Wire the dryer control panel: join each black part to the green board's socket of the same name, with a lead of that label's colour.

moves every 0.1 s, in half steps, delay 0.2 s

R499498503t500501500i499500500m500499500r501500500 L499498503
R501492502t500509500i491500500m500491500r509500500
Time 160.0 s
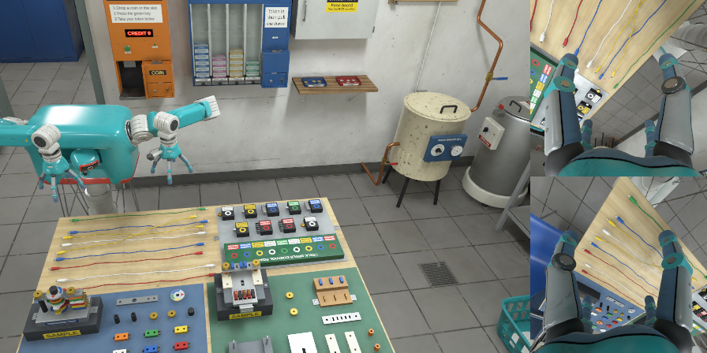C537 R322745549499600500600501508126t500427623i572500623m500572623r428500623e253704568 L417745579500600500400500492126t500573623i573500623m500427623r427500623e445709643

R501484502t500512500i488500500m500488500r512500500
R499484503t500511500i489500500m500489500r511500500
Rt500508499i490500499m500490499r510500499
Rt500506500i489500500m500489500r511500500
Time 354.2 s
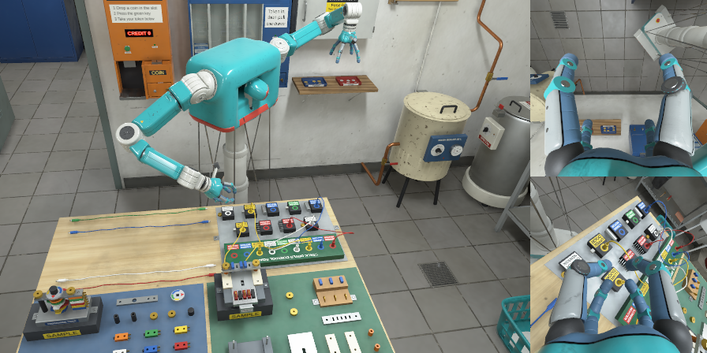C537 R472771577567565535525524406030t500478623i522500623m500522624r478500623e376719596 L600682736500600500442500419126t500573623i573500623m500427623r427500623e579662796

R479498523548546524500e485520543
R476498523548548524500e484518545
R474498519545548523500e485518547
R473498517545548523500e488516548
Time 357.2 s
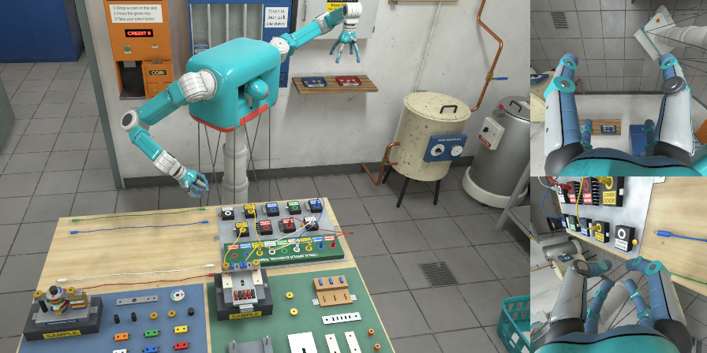C537 R444783590564575516431547556030t500478623i522500623m500522624r478500623e371733641 L600682736500600500442500419126t500573623i573500623m500427623r427500623e579662796

R500530500
R498508501
hold
hold
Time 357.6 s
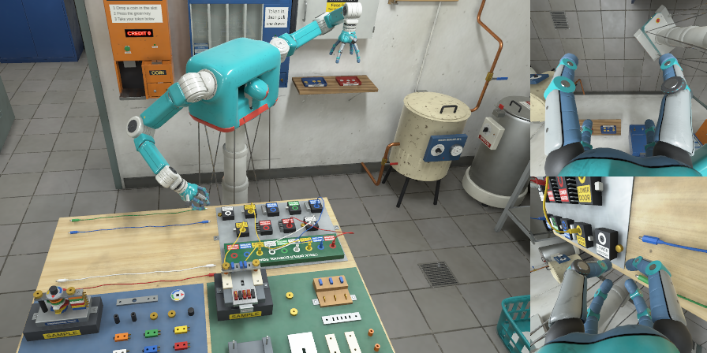C537 R445795590563576516431546556030t500478623i522500623m500522624r478500623e373736641 L600682736500600500442500419126t500573623i573500623m500427623r427500623e579662796

R503514485500498500500
R503534469500494500500
R505552460500494500500
R505562463500494500500
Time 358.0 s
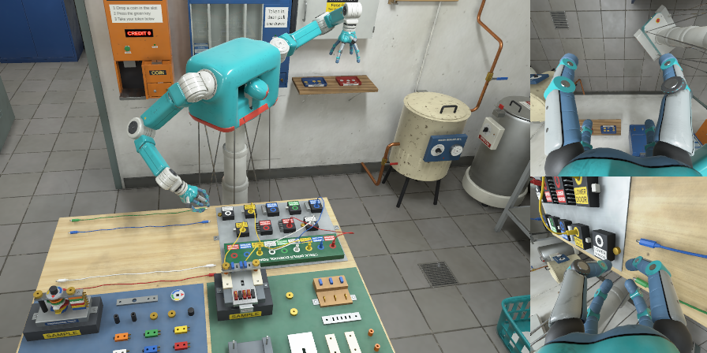C537 R445799587563576518430546554030t500478623i522500623m500522624r478500623e375738637 L600682736500600500442500419126t500573623i573500623m500427623r427500623e579662796

R503556477
R501542490
R499522498
Rm500501500
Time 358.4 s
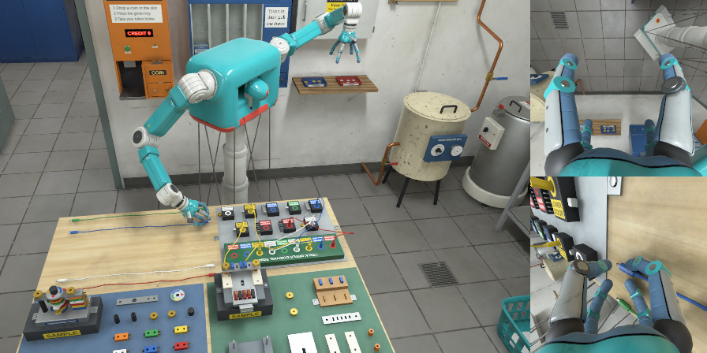C537 R446811582563575520428546552029t500478623i521500623m500521623r478500623e381743631 L600682736500600500442500419126t500573623i573500623m500427623r427500623e579662796

Ri503500501m500503501
Rm500504501
Ri505500502m500505502
Rm500506502
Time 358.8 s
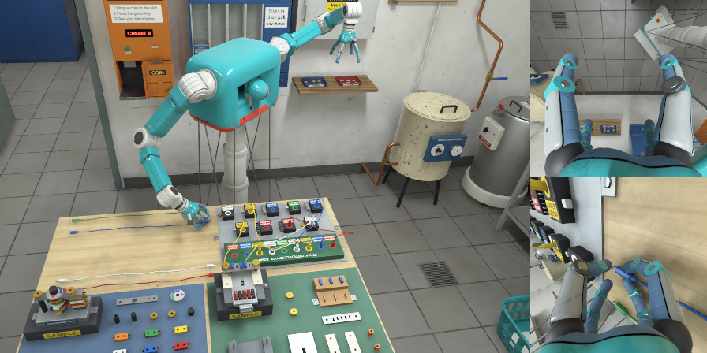C537 R446811581563576519428546552026t500478623i518500622m500518622r478500623e381743630 L600683736500600500442500419126t500573623i573500623m500427623r427500623e579662796

Ri506500502
Ri507500502m500507502
Rt500504500i501500502m500501502r504500500
Rt500505500i499500501m500499501
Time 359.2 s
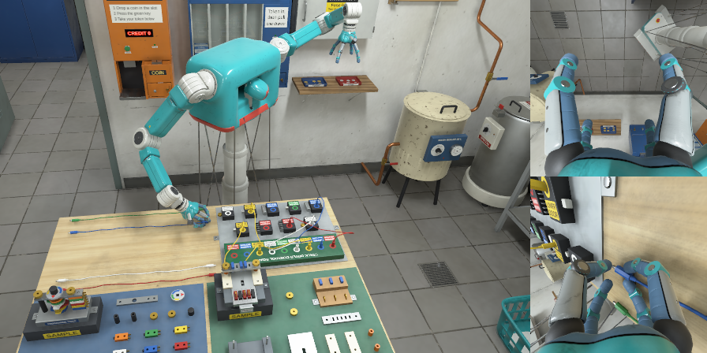C537 R446811581563576519428546552027t500478623i519500622m500518622r478500623e381743630 L600683736500600500442500419126t500573623i573500623m500427623r427500623e579662796

Ri498500501m500498501r504500500
Rt500505500i497500501m500497501r505500500
Rt500505500i503500501m500503501r505500500
R501502502t500505500i503500501r505500500
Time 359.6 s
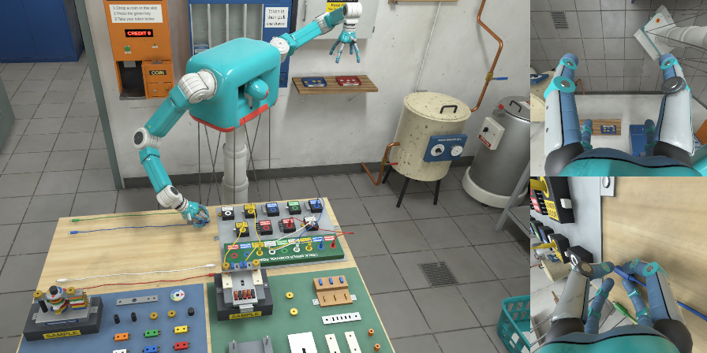C537 R445811581562576519428546552019t500484623i516500622m500516622r483500623e381743630 L600682736500600500442500419126t500573623i573500623m500427623r427500623e579662796

Rt500505500r505500500
Rt500505500m500503501r505500500
Rt500505500r505500500
Rt500505500r505500500
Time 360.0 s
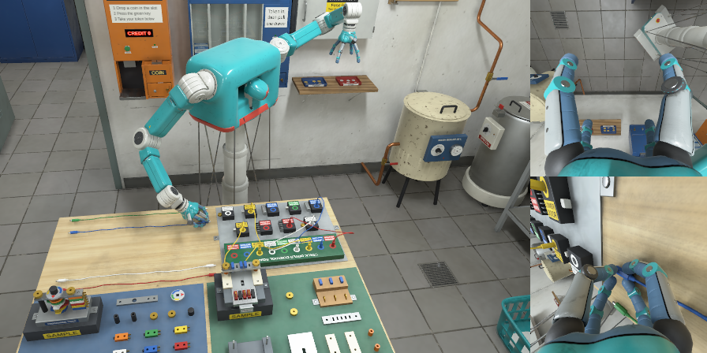C537 R445811581562576519428546552013t500490623i516500622m500516622r488500623e381744630 L600682736500600500442500419126t500573623i573500623m500427623r427500623e579662796

Rt500505500r505500500
Rr506500500
Rt500502499i501500501m500502501r504500499
Rt500514490i483500491m500483491r521500485
